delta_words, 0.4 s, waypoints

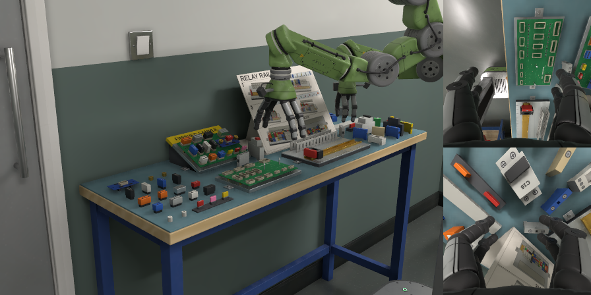R 488 471 1963, 1 100 1, 3 1 -100, 75, tips 18 -45 147, 18 45 146, -18 45 147, -18 -45 147. L 164 382 1426, 0 100 0, -65 0 76, 126, tips 18 74 147, 18 -74 147, -18 -74 147, -18 74 147. Base. Camera 545, 0 29 96, 100 1 0

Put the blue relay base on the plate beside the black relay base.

R right 10 away 167 ccw 13 tipleft 1 open 1t500500500i500500500m500500500r500500500 L away 1 B500500500
